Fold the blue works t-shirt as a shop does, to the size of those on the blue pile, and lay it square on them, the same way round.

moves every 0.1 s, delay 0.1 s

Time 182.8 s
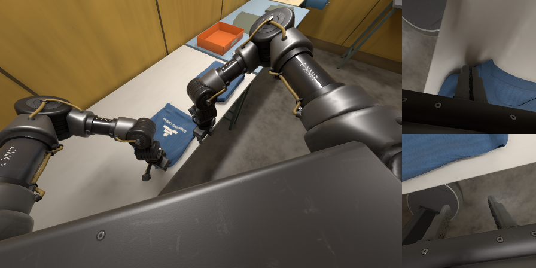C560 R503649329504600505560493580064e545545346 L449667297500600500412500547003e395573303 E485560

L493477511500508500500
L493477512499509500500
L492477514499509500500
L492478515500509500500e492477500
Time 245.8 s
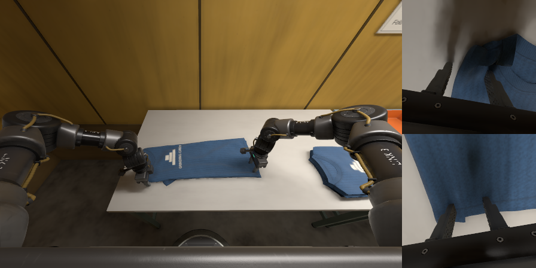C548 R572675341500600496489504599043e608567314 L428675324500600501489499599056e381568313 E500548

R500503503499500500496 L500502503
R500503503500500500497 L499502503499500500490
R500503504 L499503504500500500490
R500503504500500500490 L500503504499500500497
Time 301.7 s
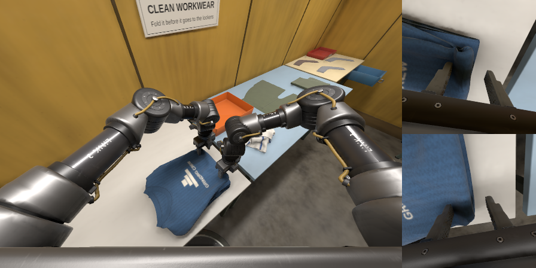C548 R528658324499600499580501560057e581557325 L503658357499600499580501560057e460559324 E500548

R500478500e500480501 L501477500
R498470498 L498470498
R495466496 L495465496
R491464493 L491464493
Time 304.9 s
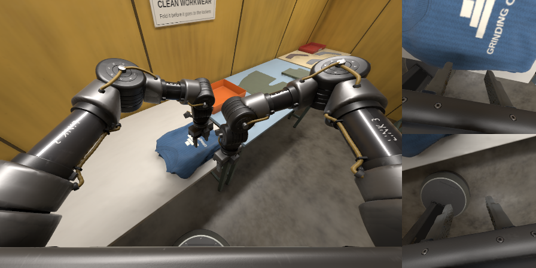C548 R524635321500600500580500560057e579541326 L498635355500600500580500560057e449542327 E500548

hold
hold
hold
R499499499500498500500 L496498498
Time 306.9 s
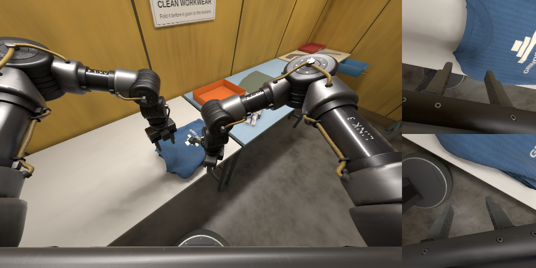C548 R506637324498600507514493599057e560541327 L455623338500600500580500560057e399530320 E500548

R482506507502482500500e483500499 L461491476
R481506508502482500500 L460491474e462491477
R480506508502482500500 L460491474e463482473
R480507508502481500500 L463491474e466482472
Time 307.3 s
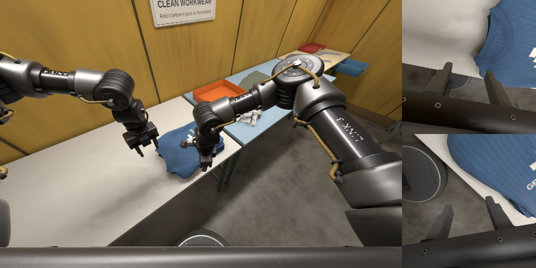C548 R499640327496600509487491599057e553541326 L439619329500600501580499560057e383526311 E500548

R480508509502481500500 L467492476
R480508510502482500500 L474494481
R480508510502483500500 L482496487
R482508510502485500500 L491498494
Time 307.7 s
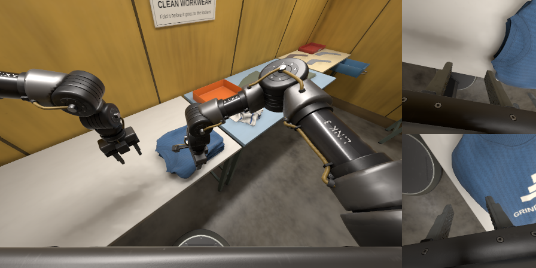C548 R490643331494599510462488592057e546543326 L426616320500600500580499560057e372523302 E500548

R484507509502487500500
R487506508501489501500
R489505507501490500500
R491504505501493500500 L500500499
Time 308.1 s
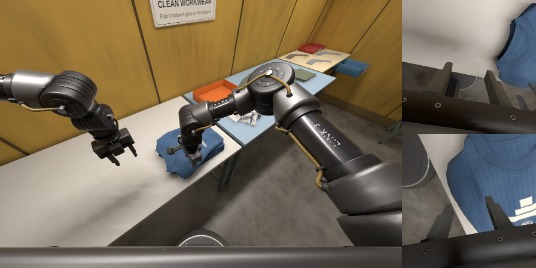C548 R485646335493599511447487584057e542545325 L424616319500600500580500560057e371523301 E500548

R492503503501495500500 L500500499
hold
R499501500500499500500
R501500500
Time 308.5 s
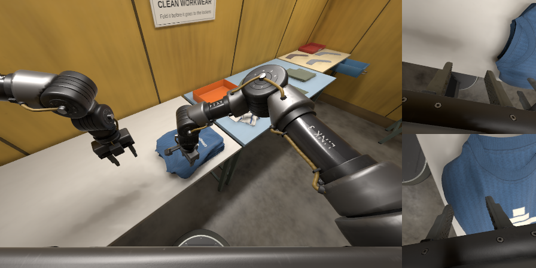C548 R481647336492599511440486579057e539546324 L425616319500600500580500560057e371523301 E500548

hold
hold
hold
R500502499
R501504499
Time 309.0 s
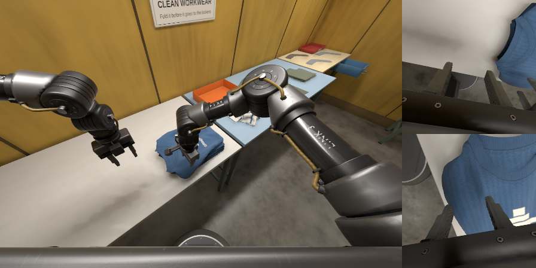C548 R481647336492599511440486579057e539546324 L425616319500600500580500560057e371523301 E500548

R501507499
R501509499
R500512498499500500500
R500513498499500500503
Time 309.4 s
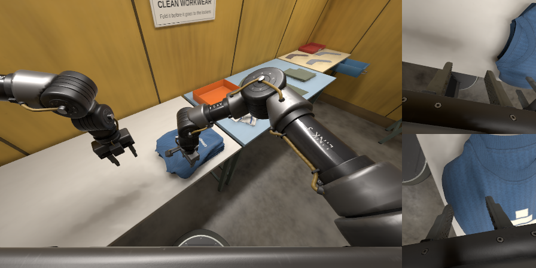C548 R482650336492599511440486579057e539549324 L424616319500600500580500560057e371523301 E500548

R501514498499500499500
R501514497e499516500
R501514498e501517500
R502514498499500500500e503516500
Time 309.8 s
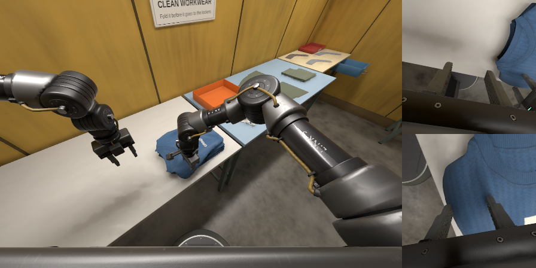C548 R482656335493599510440488579060e538554324 L425615319500600500580500560057e371523301 E500548

R502512498e500514500
R501511498
R500508499500500499500
R501508499
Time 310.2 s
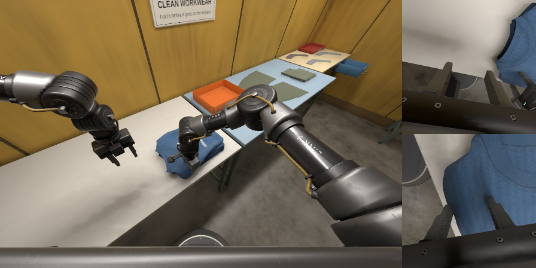C548 R482660335493599509440488579060e538558324 L424616319500600500580500560057e371523301 E500548

hold
hold
hold
R501505499
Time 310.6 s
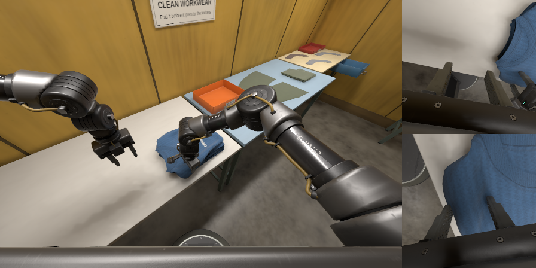C548 R482660335493599510440487579060e538558325 L424616319500600500580500560057e371524302 E500548

R500503499499500500490
R500502500499500500490
R499502501498500499490
R499503501497499498496
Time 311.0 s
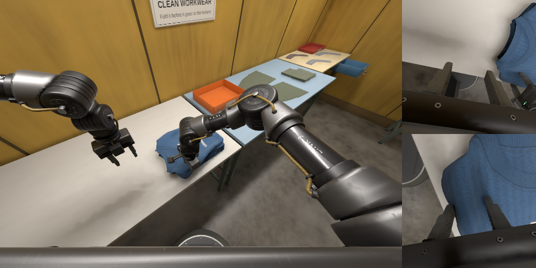C548 R482660335492599511440486579051e539558324 L425616319500600500580500560057e371523301 E500548

R499502501498499498490
R499502502498500498500
R499503501497500497490
R498502501496500497500
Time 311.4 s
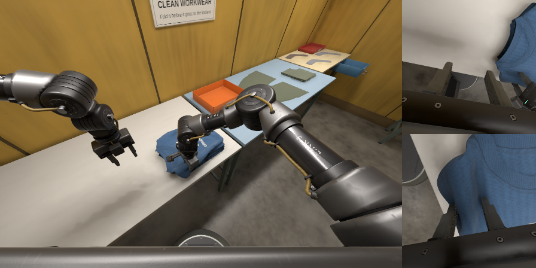C548 R481660336494599509440489579037e536558324 L424616319500600500580500560057e371523301 E500548

R498503502496500498493
R498503503496500498500
R498503503497500498492
R497503504498500498500
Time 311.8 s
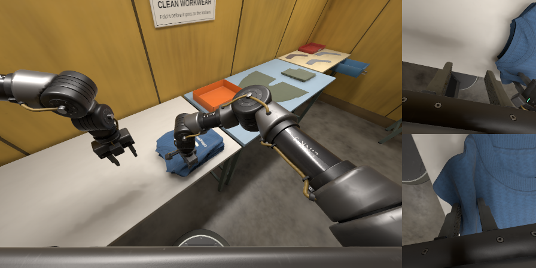C548 R480659337497600504440495580024e533558323 L424616319500600500580500560057e371523301 E500548

R497504504499500499492
R497504504
R497504504499500500494
R497504504
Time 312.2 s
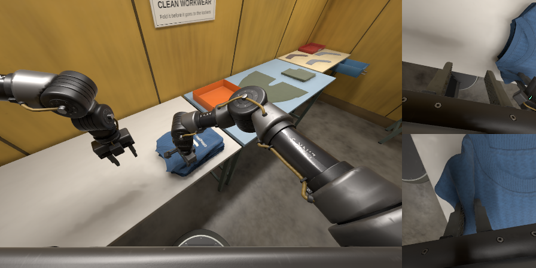C548 R480659338498600502440497580016e531558322 L424616319500600500580500560057e371523302 E500548

R497504504500500500492
R497504504500500500492
R497504504500500500494
R498504503500500500494
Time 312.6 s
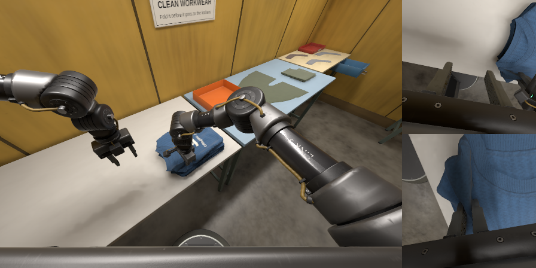C548 R479659339499600501440498580010e529558322 L424616319500600500580500560057e371523301 E500548

R498504502501500500495
R499504502501500500495
R499504502500500500495
hold
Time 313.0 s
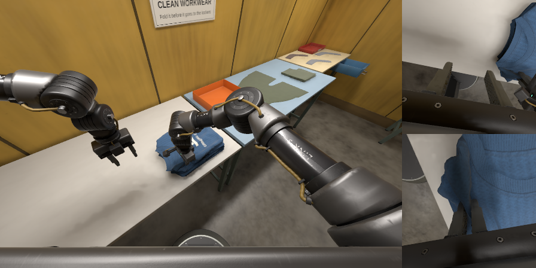C548 R479659339499600502440498580009e529558322 L424616319500600500580500560057e371523301 E500548

hold
hold
R499501502502500502500
R499497502504500503500
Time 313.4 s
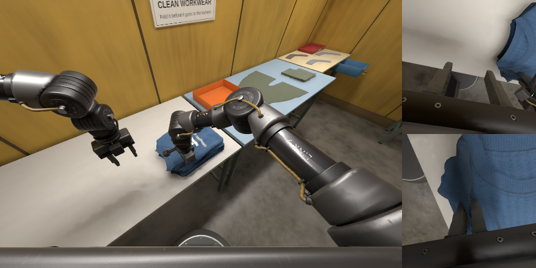C548 R479659339499600502440498580009e530558322 L424616319500600500580500560057e371523301 E500548

R498493503507500506500
R497490504510499508500
R496488506512500510500
R495487507513500510500
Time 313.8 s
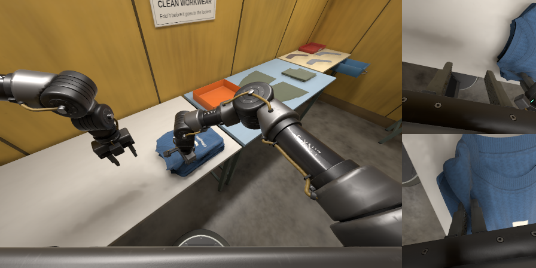C548 R478656340491599513440484578009e535556323 L425616319500600500580500560057e371523301 E500548

R494488508514500511500
R493490508514500511500
R494493508514500511500
R495496506513500511500
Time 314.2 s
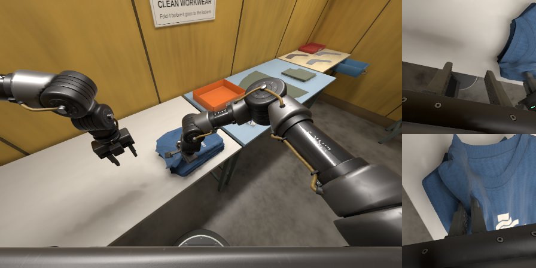C548 R475651344475591534445458572008e545554326 L424616319500600500580500560057e371523301 E500548

R498500503512500510500
R501504500512500509500
R502507497511499509500
R504509495510500508500
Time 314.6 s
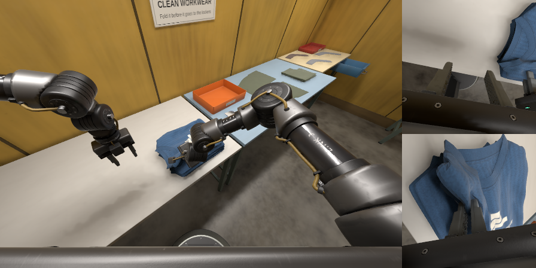C548 R475652344463580548452440563008e551559326 L424616319500600500580500560057e371523301 E500548

R504510494508500507500
R505509494507500505500
R505507493505500503500
R504505494503500502500
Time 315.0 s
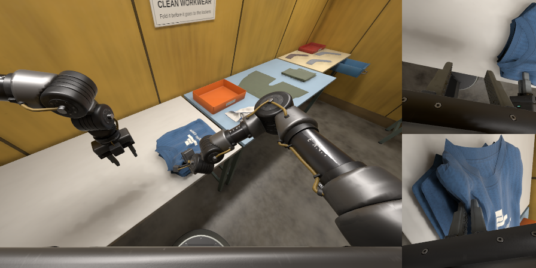C548 R477656342458572556457430557008e555565326 L424616319500600500580500560057e371523301 E500548

R503504495
R503503497
R502502498
hold
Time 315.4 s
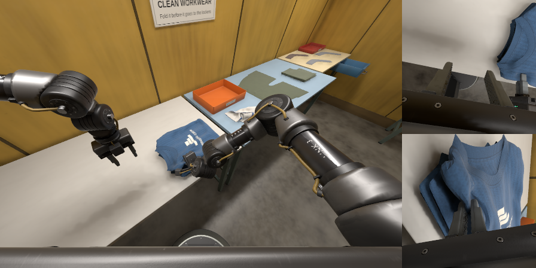C548 R478657340457571556457429556008e556566326 L424616319500600500580500560057e371523301 E500548

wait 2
R501500498
R502500497
R504500495
R504500494
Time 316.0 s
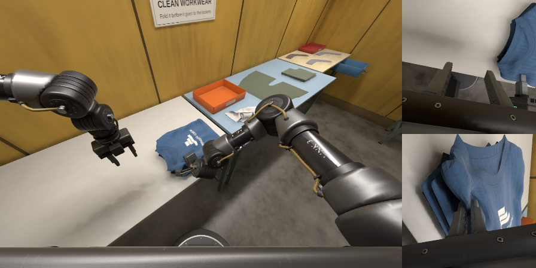C548 R478657340457571556457429556008e556567326 L424616319500600500580500560057e371523301 E500548

R504500494
R503500496500500500510
R501499498500500500507
R499498501500500500512
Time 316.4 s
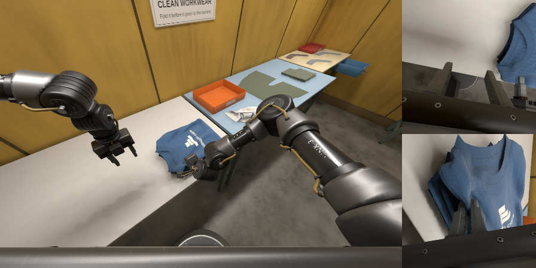C548 R480657338458571556457429556008e557567326 L424616319500600500580500560057e371523301 E500548

hold
R499497501500500500503
R501496499
R503493497
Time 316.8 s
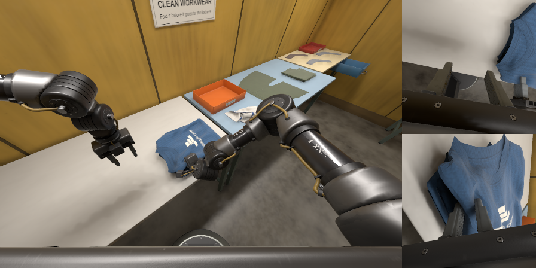C548 R479656338457571556457429556021e557566326 L424616319500600500580500560057e371523301 E500548

R505491494
R506488491
R508486488
R510484487
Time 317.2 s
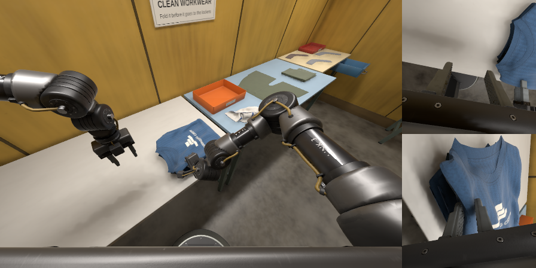C548 R481652335457571556457429556021e559563327 L424616319500600500580500560057e371523301 E500548

R511482486
R511480484500500500503
R511477484498500498500
R510474485496500497505e483466500
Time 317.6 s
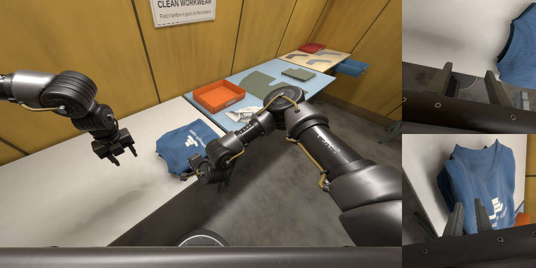C548 R486644329457571556457430557023e559557327 L424616319500600500580500560057e371523301 E500548

R509477488495500496500e484464499
R508482491496500496500
R505490495
hold
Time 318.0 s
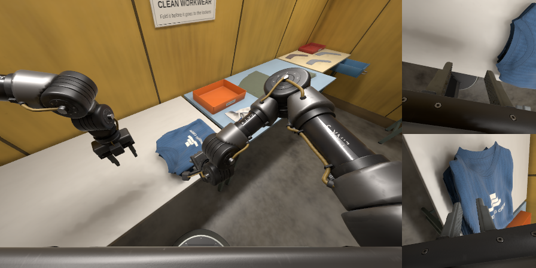C548 R490635324460576552454435560026e554546327 L425616319500600500580500560057e371524301 E500548

hold
hold
hold
R504498500498500499500
